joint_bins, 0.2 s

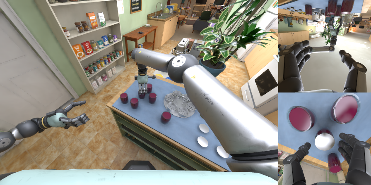R joints 98 -11 -128 38 -71 35 -44, 666 -17 997, -2 -1 -100, -99 -10 2, 79, tips 0 -49 145, 23 48 146, 0 48 147, -23 48 147. L joints 102 111 -135 120 -2 53 -36, 391 302 1113, 44 -90 -1, 90 44 0, 83, tips 0 51 145, 23 -50 147, 0 -50 147, -23 -50 147. Torso joints 816. Base. Camera 134 4 1541, 67 0 -74, 1 -100 0

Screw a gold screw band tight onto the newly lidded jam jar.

138 142 139 149 123 120 128 161 128 128 128 128 128 128 128 128 128 128 128 128 128 128 128 128 128 127 128 170 128 128 128 128 128 128 128 128 128 128 128 128 128 128 128 128
